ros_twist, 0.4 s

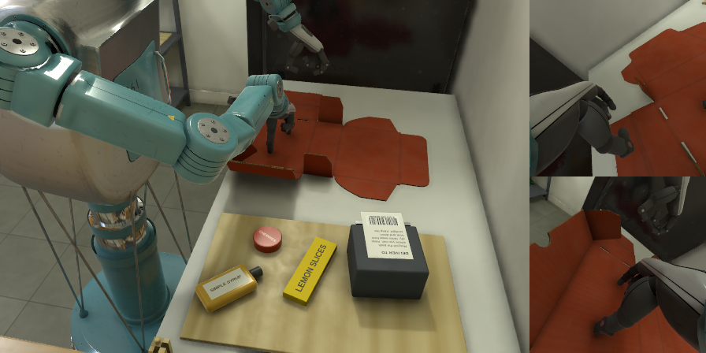R 399 196 16, 1 2 -100, 32 95 2, 57, tips 16 -5 124, 14 89 125, 6 44 73. L 433 397 100, -8 -15 -99, -98 -14 10, 26, tips 17 -19 107, 16 -75 108, 6 -44 74. Base. Camera 549 -770 675, -15 76 -63, 98 19 -1

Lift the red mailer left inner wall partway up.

right_twist: {linear: {x: 0.000, y: 0.000, z: 0.000}, angular: {x: 0.00, y: 0.00, z: 0.00}}
right_gripper: {position: 0.041}
right_thumb: {thumb_x: 0.000, thumb_y: 0.000, thumb_z: 0.000}
right_index: {index_x: 0.000, index_y: 0.000, index_z: 0.000}
right_middle: {middle_x: 0.000, middle_y: 0.000, middle_z: 0.000}
left_twist: {linear: {x: -0.074, y: 0.126, z: -0.121}, angular: {x: 0.09, y: 0.34, z: 1.41}}
left_gripper: {position: 0.026}
left_thumb: {thumb_x: 0.000, thumb_y: 0.000, thumb_z: 0.000}
left_index: {index_x: 0.000, index_y: 0.000, index_z: 0.000}
left_middle: {middle_x: 0.000, middle_y: 0.000, middle_z: 0.000}
cmd_vel: {linear: {x: 0.000, y: 0.000}, angular: {z: 0.000}}
